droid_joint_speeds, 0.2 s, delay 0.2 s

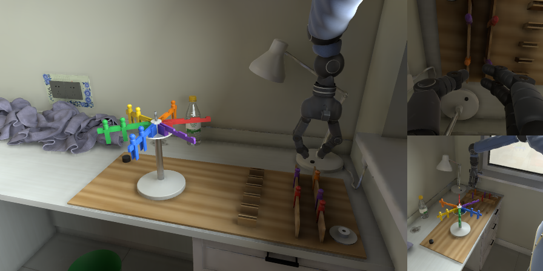R joints 95 58 -124 65 -64 15 10, 788 -737 145, -1 1 -100, 1 100 1, 23, tips 0 -24 176, 15 23 178, -15 22 178. Torso joints 850. Base. Camera -56 -615 558, 88 24 -41, 25 -97 -1

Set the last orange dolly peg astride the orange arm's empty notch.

[-0.04, 0.00, 0.00, -0.02, 0.05, -0.02, -0.01, 0.84, 0.000, 0.000, 0.000, 0.000, 0.000, 0.000, 0.000, 0.000, 0.000, 0.000, 0.000, 0.000, 0.00]
